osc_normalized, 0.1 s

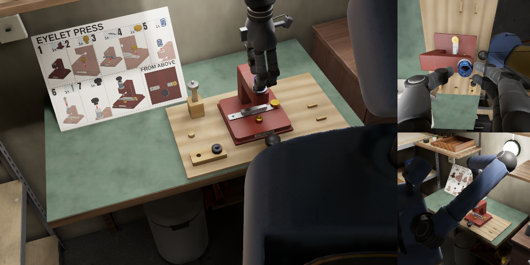R 603 168 210, 0 0 -100, -94 -35 0, 41, tips 0 -33 176, 15 31 178, -15 31 178. Base. Camera -296 183 932, 68 13 -72, 9 -99 -9

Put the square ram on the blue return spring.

[0.026, 0.078, 0.049, 0.001, 0.000, -0.004, 0.45, 0.000, 0.000, 0.000, 0.000, 0.000, 0.000, 0.000, 0.000, 0.000, 0.000, 0.000, 0.000]
